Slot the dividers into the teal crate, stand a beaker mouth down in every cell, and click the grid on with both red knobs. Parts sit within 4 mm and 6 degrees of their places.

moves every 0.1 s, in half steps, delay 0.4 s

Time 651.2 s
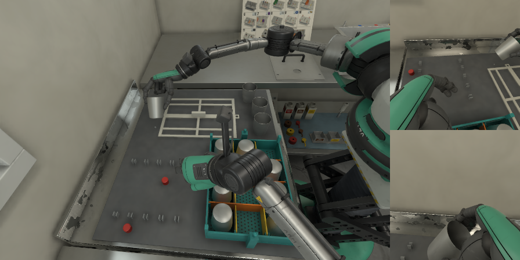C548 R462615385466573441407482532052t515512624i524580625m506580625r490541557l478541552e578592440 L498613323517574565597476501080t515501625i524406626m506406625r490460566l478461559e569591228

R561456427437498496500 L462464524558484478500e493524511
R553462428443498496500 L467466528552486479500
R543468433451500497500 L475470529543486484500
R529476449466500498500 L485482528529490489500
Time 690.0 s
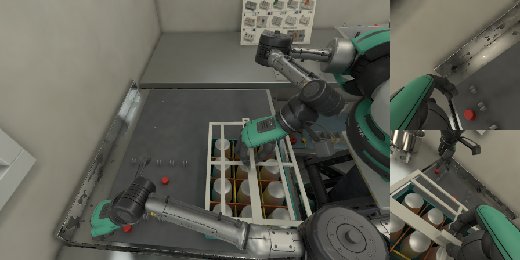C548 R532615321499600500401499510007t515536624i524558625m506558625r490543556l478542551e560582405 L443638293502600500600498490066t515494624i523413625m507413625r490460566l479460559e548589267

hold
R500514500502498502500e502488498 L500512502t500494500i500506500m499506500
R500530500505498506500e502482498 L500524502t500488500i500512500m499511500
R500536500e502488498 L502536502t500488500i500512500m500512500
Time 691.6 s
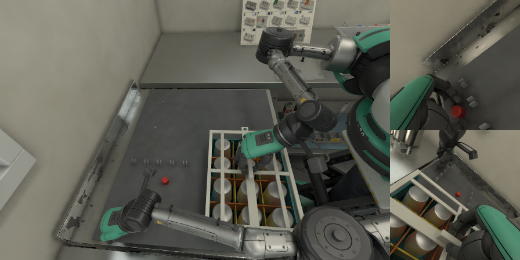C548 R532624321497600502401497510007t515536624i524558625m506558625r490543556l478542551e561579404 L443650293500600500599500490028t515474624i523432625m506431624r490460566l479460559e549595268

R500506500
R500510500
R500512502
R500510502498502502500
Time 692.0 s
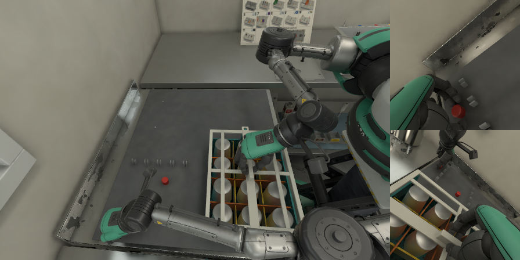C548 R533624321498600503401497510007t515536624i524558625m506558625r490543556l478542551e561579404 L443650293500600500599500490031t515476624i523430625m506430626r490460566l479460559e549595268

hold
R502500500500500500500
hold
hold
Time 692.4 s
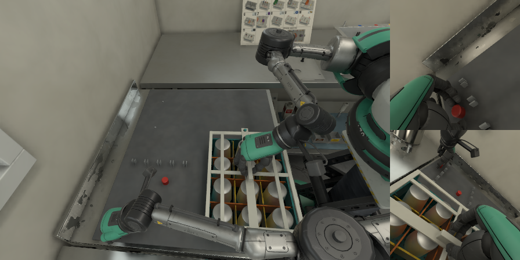C548 R532627321497600502401497510007t515536624i524558625m506558625r490543556l478542551e561580404 L443650293500600500599500490031t515476624i523430625m506430626r490460566l479460559e549595268

R500500500t501513495i498492497m500493497 L500500500t500498500i500502500m500504499
R500502500t500504499i499497499m500498499 L500502500t500492500i500508500m500509499
Rt500499500i500501500m500501500 Lt500489500i500512500m500512500
Rt500499500i500502500 Lt500496500i500503500m500501500
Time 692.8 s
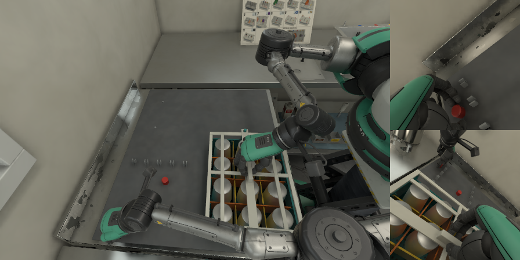C548 R532627321497600502401497510007t515536624i524558625m506558625r490543556l478542551e561580404 L443650293500600500599500490031t515476624i523430625m506430626r490460566l479460559e549595268

Rt500499500i500502500m500502500 Lt500495499i500502499m500502499r500500499
R500498500t500498500i500502500m500502500 L500498500t501487496i499503498m500505497r500500497l500500498
R500488500t500494500i500505500m500506500r500499501l500499501 L500486500t501485495i499506498m500508497
R500476500t500490500i500509500m500509500r500497503 L502470500t501490496i499505498m500506497r500500497l501500497
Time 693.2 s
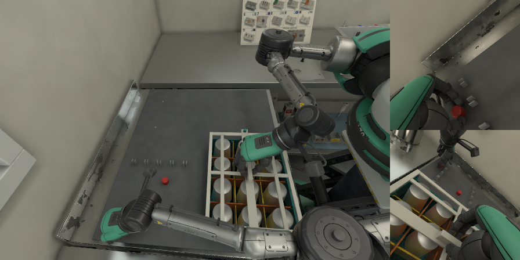C548 R532627321497600502401497510010t515534624i524559625m506559625r490543556l478542551e561580404 L443650293500600500599500490016t515470625i524439626m506438626r490460566l479460559e549595268

R498460500t500492500r500498506l500499504 L504446500t500490497i499506498m499508497r500500497
R490452501500498500500r500499504l501497505 L512432499500506498500l501499498
R470460505500492500500r500500503l501499506 L530432495500516496500r500500497l500500498e511466449
R448480507500488500500r500500502e504494516 L553442490497528494500
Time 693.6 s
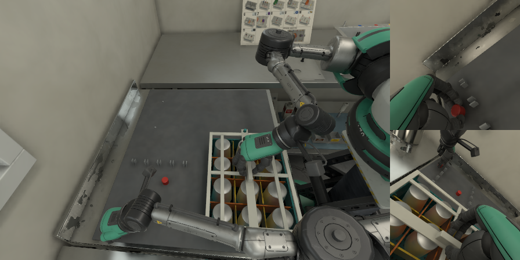C548 R532626321497600502401497510018t515530624i524563625m506564625r490542557l478541551e561580404 L443649293500600500599500490013t516467624i523438625m507437625r490460563l479460557e549595268

R427502510500484500500r500500502l500501503e504502520 L581458486497542492500t501487497r500499497l500500498
R415512511500480500500r500500502l500500502 L599466486499554492500t501485495i499506498m500508497l500499498
R411522513498478498500r500500502 L611476483499558492500t501484495i499507498r500499498l500499498
R409524513498478498500r500500502 L613478482499560492500t501483494i499508498m500509496r499499498
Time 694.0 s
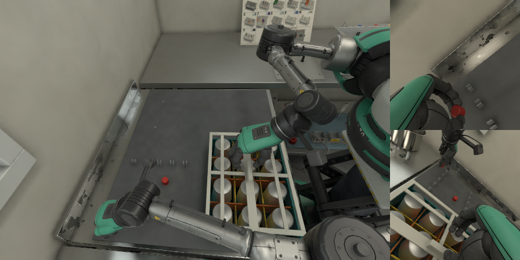C548 R528618322497600502400497507030t515524624i524570625m506569625r490540562l479539557e561577405 L447637292501600500599499483013t515468624i523439624m506439625r490460560l479460554e549589263

R407524514498478500500r500500502 L613476482499560492500l500499499
R407524512498478500500 L613476484499562494500r500499499l500499499
R407522512498480500500e495516486 L613476484500562496500
R409522511500480500500e494514479 L613478482502560498500e555498446
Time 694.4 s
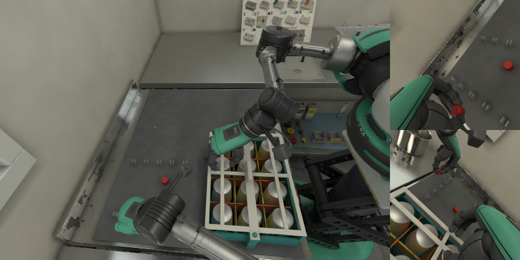C548 R512621324499600502400499493030t515524624i524570625m506569625r490540564l478539559e561579407 L466630289505600497586494450013t516467624i523439625m506439625r490459557l479459552e558587243

R409522511500478502500e493516471 L615478482504560498500
R409522511498478500500 L615474482506560497500
R411526511498480500500 L615476482506562499500
R419530510498482500500 L611476481506560499500
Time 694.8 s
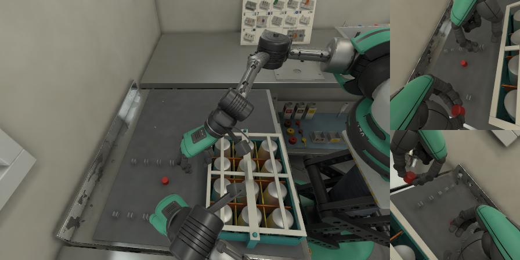C548 R493626326500600501402500479030t515524624i524570625m506569625r490540566l478539560e561584406 L488626286505600494558492419012t515467624i524439625m506439625r490458556l478458551e568588229

R439538508500486502500 L603482481508556499500
R458544504498490502500 L591490485508548499500
R480542502 L565500491506534499500
R492534501 L538504496504520500500
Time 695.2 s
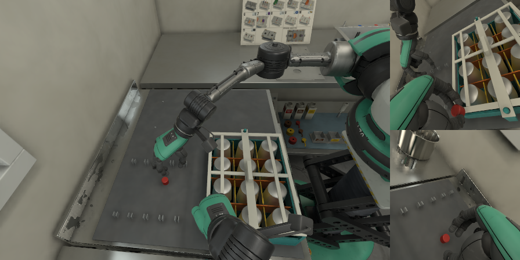C548 R475631328501600501406501465030t515524624i524570625m506569625r490540566l478539560e559587398 L511621283501600495521495402012t515467624i524439625m506439625r490458556l478458551e580588219

R498518500 L516506498502510498500
Lt499490497i499505498m500507497r499499499
L502500500
hold
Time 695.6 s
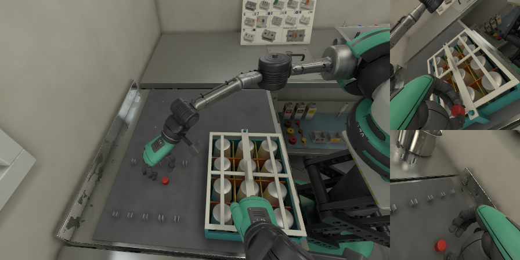C548 R468638329500600500409500459030t515524624i524570625m506569625r490540566l478539560e559592389 L526619280500600499492499400012t515467624i524439625m506439625r490458556l478458551e589589214

Lt501489497
R502514500502498500500 L500506500502500502500
R502540502 L500520500506500503500
R502554502 L502530498506500503500
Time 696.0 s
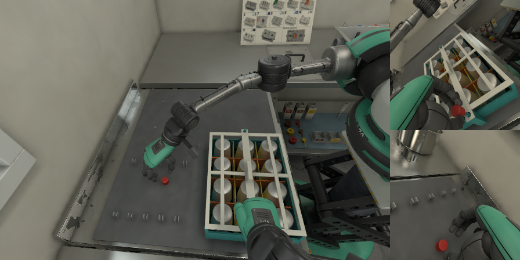C548 R468640329500600500409500459030t515524624i524570625m506569625r490540566l478539560e559593389 L528620280500600500490500401013t514467624i524440625m506439625r490457556l478458551e590589214

R502546502 L502530498506500501500
R502524500 L502522500
R502510500 L502516502
hold
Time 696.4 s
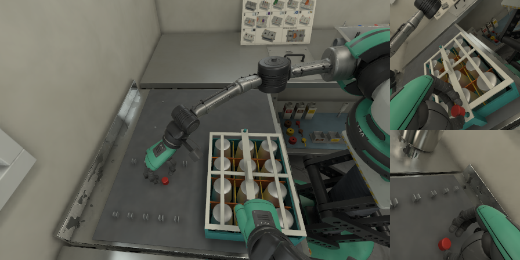C548 R468645329500600501409501458030t515524624i524570625m506569625r490540566l478539560e559595388 L528622280499600502490502401013t515468624i524440625m506439625r490457555l478458551e591589213

L500502500
hold
hold
L502502500t501491497i499503499m500505498
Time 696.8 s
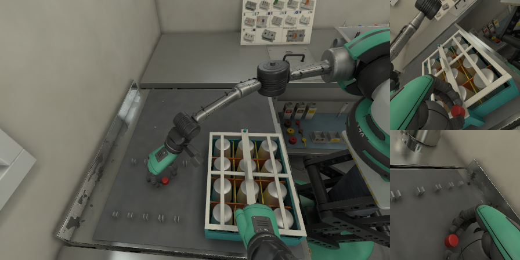C548 R468650329500600501409501458030t515524624i524570625m506569625r490540566l478539560e559598388 L528626280499600504490504401013t515468624i524440625m506439625r490457555l478458551e593590212

L502506500t500497499i500501499m500502499
L500508500t500501500i500499500m500499500
Lt500501500i500499500m500499500
Lt500502500i500498500m500498500
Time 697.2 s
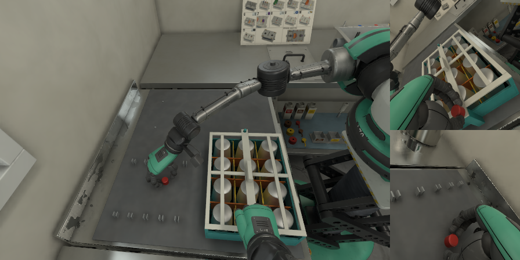C548 R468650329500600501409501458030t515524624i524570625m506569625r490540566l478539560e559598388 L528627280499600504490504401013t515468624i524440625m506439625r490457555l478458551e593590212

L502496500t500502500i500498500m500498500
L500482500t500504500i500496500m500496500
L500466504r500500501
L502468522t500503500i500497500r500501502l500500503
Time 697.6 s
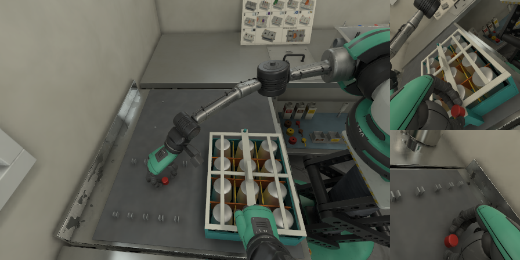C548 R468650329500600501409501458030t515524624i524570625m506569625r490540566l478539560e559598388 L528628280499600504490504401017t515469624i524438625m506437625r490457555l478458551e593590212

L504484540m500499500r500502506l501502505e481492508
R500500500 L504504536t501501500i500498500m500499500r500501504l501503504
L502516516i500499501r500501506l501502504
L500524502i500499501r500501505l500500503
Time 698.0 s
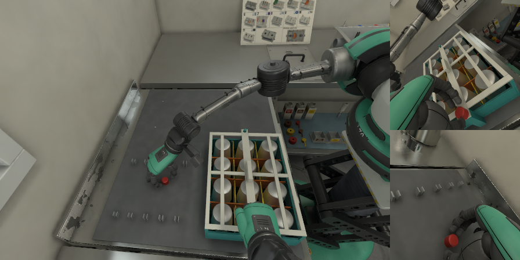C548 R468650329500600501409501458030t515524624i524570625m506569625r490540566l478539560e559598388 L528624281499600504490504401024t514473624i524434625m506433625r490457556l478458551e593590213

L502530498
L500530500r500500502l500500502
Lt501501502
hold
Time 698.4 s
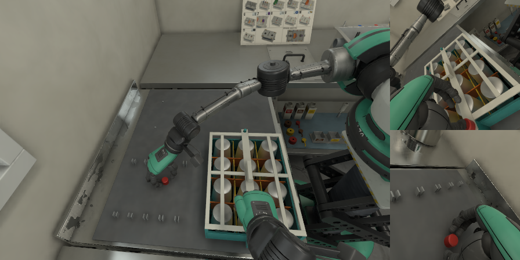C548 R468650329500600501409500458030t515524624i524570625m506569625r490540566l478539560e559598388 L528623286498600504490504401027t515474624i524432625m506432625r490460563l479461557e590589214

hold
Lt502501502
L500520498t502502501
L500502498
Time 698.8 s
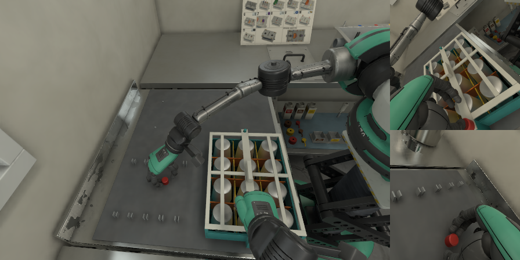C548 R468650329500600501409500458030t515524624i524570625m506569625r490540566l478539560e559598388 L528624286497600503490503401027t514474624i524432625m506432625r490460566l478461559e590589214

L499494488
L497492468
L498500462
L499516474t499500500
L501526488t499499499
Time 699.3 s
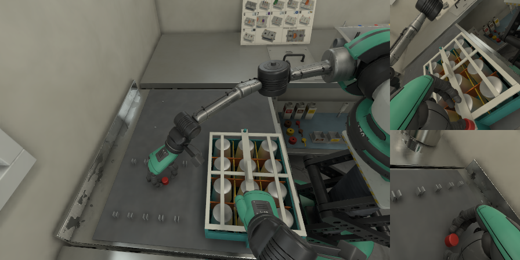C548 R468650329500600501409500458030t515524624i524570625m506569625r490540566l478539560e559598388 L528623286498600503490502401027t514474625i524432625m506432625r490460566l478461559e590589214

L500526498
L500516500
L500508500
hold
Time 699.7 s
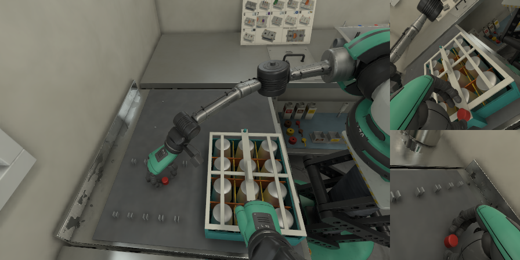C548 R468650329500600501409500458030t515524624i524570625m506569625r490540566l478539560e559598388 L528624280499600504490504401028t516476625i524432625m506432625r490460566l478461559e593589213

hold
hold
Lt500495500i500506500m500505500
Lt500490500i500511500m500510500
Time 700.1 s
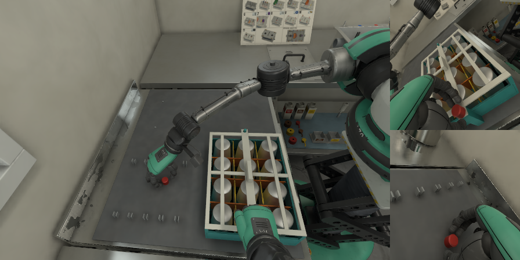C548 R468650329500600501409501458030t515524624i524570625m506569625r490540566l478539560e559598388 L528628280499600504490504401027t515475624i524432625m506432625r490460566l478461559e593590212

Lt500499500i500501500m500501500
Lt500501500i500499500m500499500r500500499l501500499
Li499498499r500500498
Lt500497500i500503500m500502500l501500498
Ll500500499
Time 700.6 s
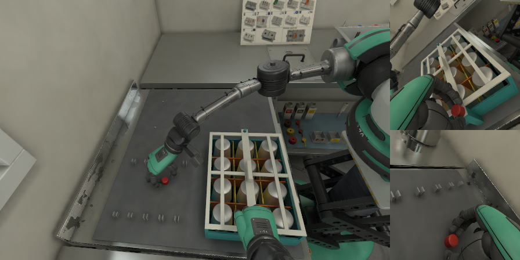C548 R468650329500600501409501458030t515524624i524570625m506569625r490540566l478539560e559598388 L528628280499600504490504401016t515469624i524438626m506437626r490460566l478461559e593590212

Li500503500
hold
hold
L500498500
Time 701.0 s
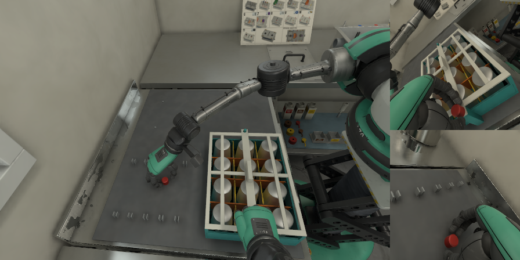C548 R468650329500600501409501458030t515524624i524570625m506569625r490540566l478539560e559598388 L528628280499600504490504401018t515470624i524437626m506436625r490460564l479461558e593590212

L500496500
L500494500
L500492500
L500492500
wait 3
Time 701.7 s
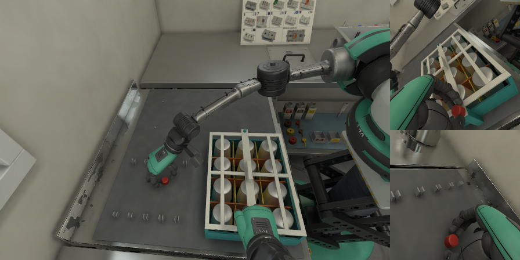C548 R468650329500600501409501458030t515524624i524570625m506569625r490540566l478539560e559598388 L528628280499600504490504401016t515469624i524438626m506436626r490460564l479461558e593590212

Rt500502500i500498500m500497500 L500496500i500501499
R500502500t500508500i500492500m500491500 Lt500499500i500501500m500501500
Rt500511500i500489500m500488500 Lt500501500i500499500m500499500
Rt500510500i500490500m500495500 Lt500502500i500499500m500498500
Rt500498500i500497500m500498500 L502498500t500502500i500498500m500498500
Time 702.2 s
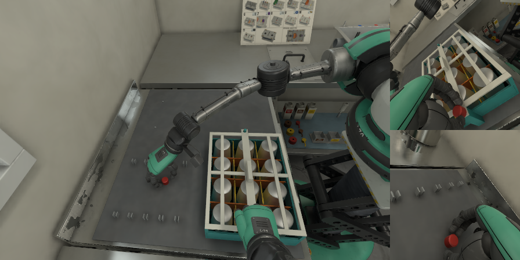C548 R468650329500600501409501458030t515524624i524570625m506569625r490540566l478539560e559598388 L528627280499600504490504401017t515469624i524437626m506436626r490460564l479461558e593590212

R502498500t501506498i499498499m500496498r500500499l501500499 L502498500t500503500i500497500m500497500
R502488500t502513495i498495497m500493496r500500497l501500497 Lt500505500i500494500m500495500
R500472500t502514496m500494497e498480504 L500496500m500497500r500500501l500500501
R500446500t502514496i499493498m500493498r500500497l501500497e498468504 L500492500i499498500r500500502l500500502
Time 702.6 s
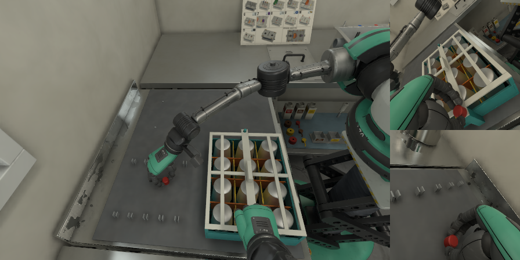C548 R468650329500600501409501458015t514531625i524561626m506561626r490540566l478539560e559598388 L528626280499600504490504401019t515470624i524436626m506435626r490460564l479461557e593590212

R502428502t501513496r500500497l500500498 L500488500
R508418503500496500500m499493497r500500497l500500498 L502488500
R519424508500490500500t501514496i499492498m499492497r500500497l500500498 L502488500m500501499
R538438520500478500500r500500497l500501498 L500488502i500500499
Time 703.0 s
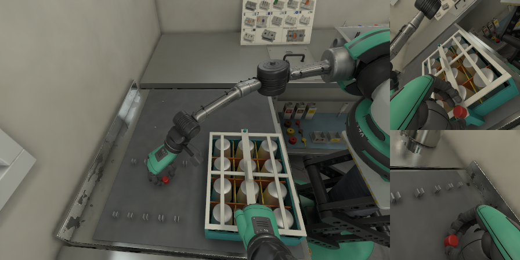C548 R468648329500600501409500458013t515532624i523561625m506560625r490540564l479539557e559597389 L528626280499600504490504401028t515474625i524431626m506431626r490460564l478461558e593590212

R561454530500466500500t501515495i498492497m500492496l500501498 L500486502
R583470542500456498500t501517494i498491497m500491496r500501498l500501498e519502611 L500486502
R597478546500450498500t501519494l500501498e527508610 L502486500
R601484548500446498500e533512601 L502488500
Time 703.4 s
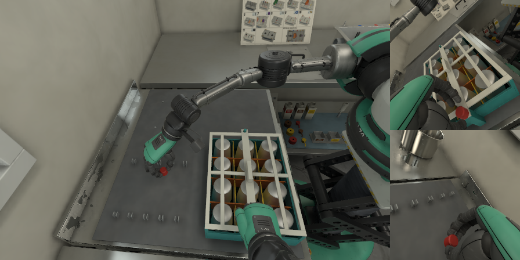C548 R469633330500600501410500456013t515532624i524561625m506559625r490540560l479539555e559590392 L528624280499600504490504401029t515475624i523431626m506431626r490460566l478461559e593589213

R603484548500444498500r499501499l500501499 L502488500
R603486548500444498500 L500488500
R601484548500444496500 L500486500
R601484548500446496500r500502499 L500484500
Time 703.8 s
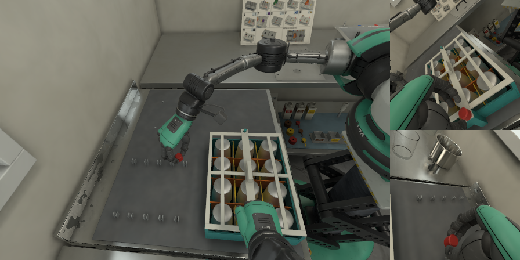C548 R484626337499600501426500433012t515532624i524560625m506559625r490540558l478541552e562590412 L528621280499600504490504401029t515475624i523431625m506432625r490460566l478461559e592589213

R601484546500446496500 L500484500
R601484546500444498500e539506550 L500484500
R599484546500444498500e539502546 L500486500
R593490543500450498500 L500486500
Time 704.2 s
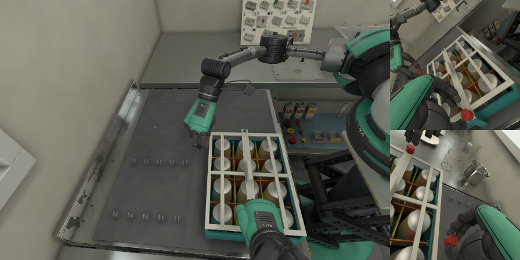C548 R504623347499600501456500410012t515533624i524561625m506559626r490541557l478542551e570593429 L528619280499600504490504401029t515475624i523431625m506432625r490460566l478461559e592589213

R582496538500456496500 L500488500
R557504526502468496500 L500490500
R534506517500480498500 L500492500
R515508507
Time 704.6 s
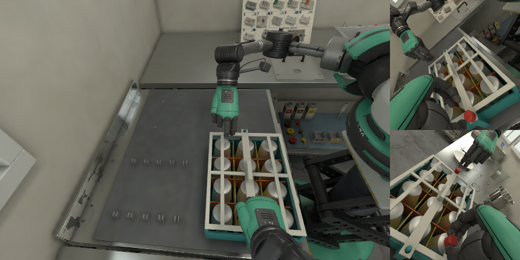C548 R524619356499600500491500400012t515533624i524561625m506559626r490543556l478542551e578595440 L528616280499600504490504401029t515475624i523431625m506432625r490460566l478461559e591588213

hold
hold
hold
hold
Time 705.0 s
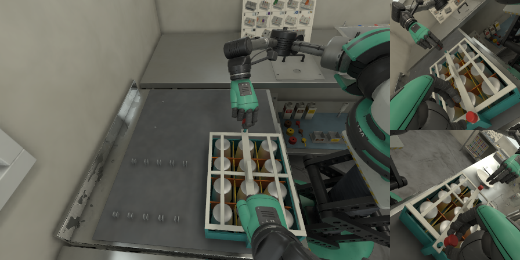C548 R536619362499600500515500401012t515533624i524561625m506559626r490543556l478542551e583596444 L528614280499600504490504401029t515475624i523431625m506432625r490460566l478461559e591588213

R500514500496500498500
R498526500492500499500
R498532500492500499500
R498526502
R500518500498500500500
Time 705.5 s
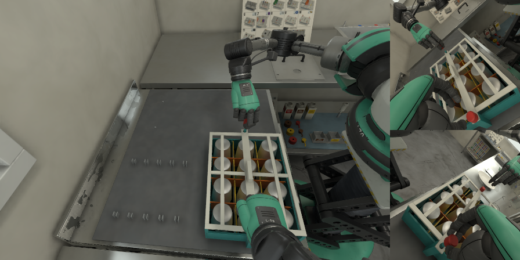C548 R537620362500600500515500401012t515533624i524561625m506559626r490543556l478542551e583597445 L528614280499600504490504401029t515475624i523431625m506432625r490460566l478461559e591588213

R500510500
hold
hold
hold
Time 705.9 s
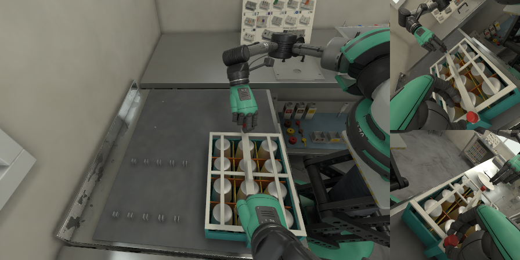C548 R536625362501600495516495401012t515533624i524561625m506559626r490543556l478542551e585600446 L528614280499600504490504401029t515475624i523431625m506432625r490460566l478461559e591588213

R502502500t500513496i499493498m500493497
R502506500t500505499i500497499m500498499
Rt500499500i500501500m500501500
R500504500t500499500i500502500m500501500
Rt500499500i499502500m500501500
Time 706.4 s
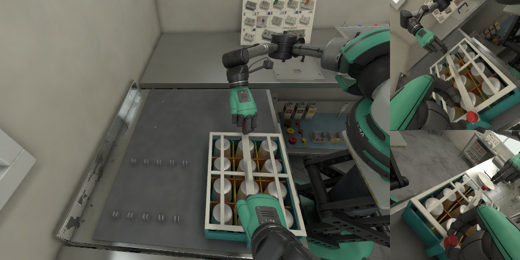C548 R536627362501600495516495401012t515533624i524561625m506559626r490543556l478542551e585600446 L528614280499600504490504401029t515475624i523431625m506432625r490460566l478461559e591588213

R500498500t500498500i499502500m500502500
R502482500t500494500i500506500m500507500r500499501l500499501
R504466498i500506500m500509499r500499502l500500503e496482498
R506468479t500497500i500504500m500505499r500498506l500499503e487482491
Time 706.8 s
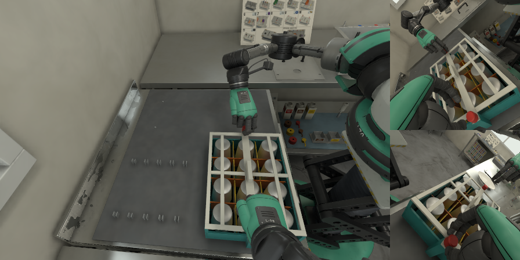C548 R537628362501600495516495401016t515530624i525562626m506561626r490543556l478542551e586601446 L528614280499600504490504401029t515475624i523431625m506432625r490460566l478461559e591588213

R506482461i500501500r500499504l501498506
R504504465r500497504
R502516484r500498503l500500503
R500524498r500499503l500500502
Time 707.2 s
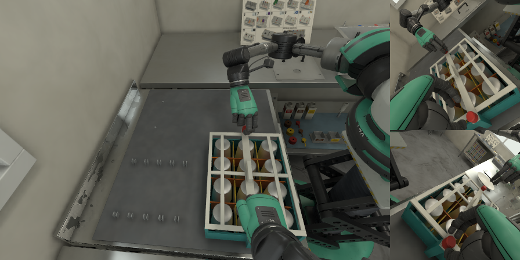C548 R537625362500600495516495401026t515526624i524568626m506567626r490542557l478541552e585600446 L528614280499600504490504401029t515475624i523431625m506432625r490460566l478461559e591588213

R500530502
R500530500 L500500500
Rt501500501r500501501l501500501
Rr500501501
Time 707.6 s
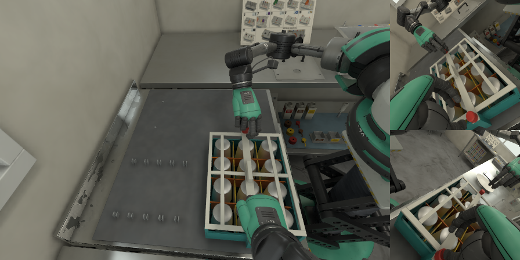C548 R538623356500600495516495401029t515525624i524569626m506569625r490539563l478539558e582599443 L528614280499600504490504401029t515475624i523431625m506432625r490460566l478461559e591588213

Rr500501501
Rt502499501
R500518500r500500501
R500500500t502499502
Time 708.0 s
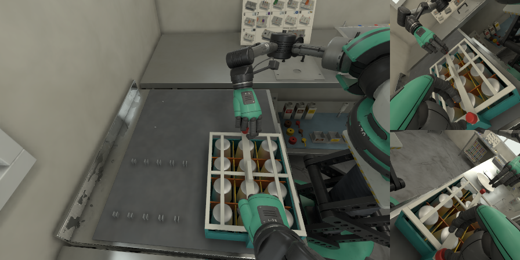C548 R538624356499600496515496401028t514526623i524569626m506569625r490539565l478539559e582599443 L528614280498600504490504401029t515475624i523431625m506432625r490460566l478461559e591588213

R499492510
R497492530
R498502538
R499516528t499500499
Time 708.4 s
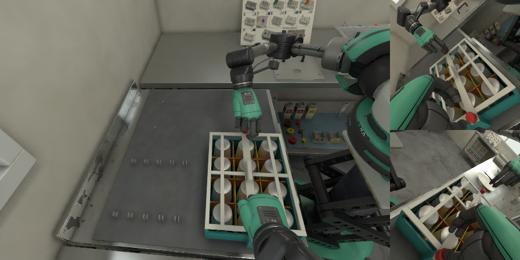C548 R538624356500600497516497401028t514526624i524569626m506569625r490540566l479539560e582599443 L528614280499600504490504401029t515475624i523431625m506432625r490460566l478461559e591588213

R499526510
R498526502
R500518500
hold
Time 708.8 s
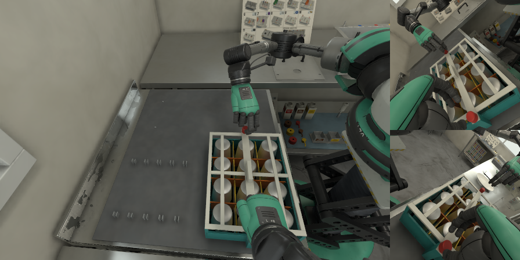C548 R537623361501600495516495401029t516525626i524569626m506569625r490540566l479539560e584599445 L528613280499600504490504401029t515475624i523431625m506432625r490460566l478461559e591588213

hold
hold
hold
Rt500506500i500493500m500495500
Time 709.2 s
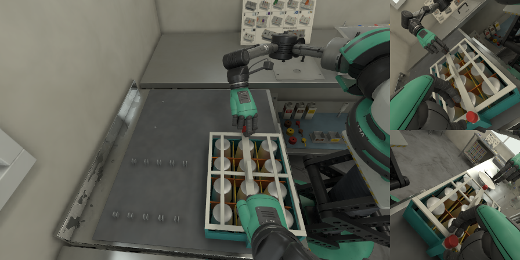C548 R537628362501600495516495401029t515525625i524569626m506569625r490540566l479539560e586601446 L528614280499600504490504401029t515475624i523431625m506432625r490460566l478461559e591588213

Rt500511500i500488500m500489500
Rt500503499i499498499m500499500r500500499l500500499
Rt500502499i499499499m500500499r500501498
R500500500i499501499m500501499l500500498
Rt500503500i500498500m500498500
Rr500500499
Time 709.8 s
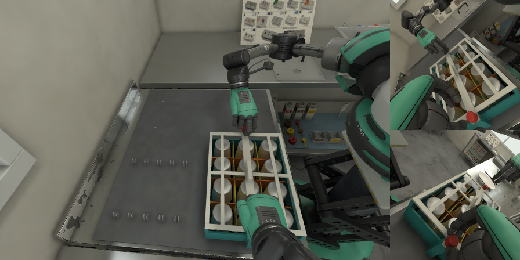C548 R537628362501600495516495401016t515531625i524561626m507563626r490540566l479539560e586601446 L528614280499600504490504401029t515475624i523431625m506432625r490460566l478461559e591588213

R500496500
R500494500
R500492500
hold
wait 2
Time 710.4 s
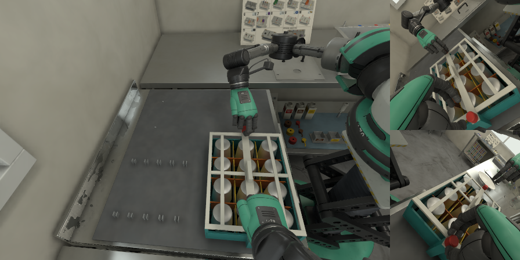C548 R537628362501600495516495401016t515531624i524562625m506564625r490541564l479540558e586601446 L528614280499600504490504401029t515475624i523431625m506432625r490460566l478461559e591588213

R500496500
R500494500t500501500i500499500m500499500
Rt500499500i500501500m500501500
Rt500499500i500501500m500502500
R500490500t500498500i500502500m500503500e498490502 L500494500
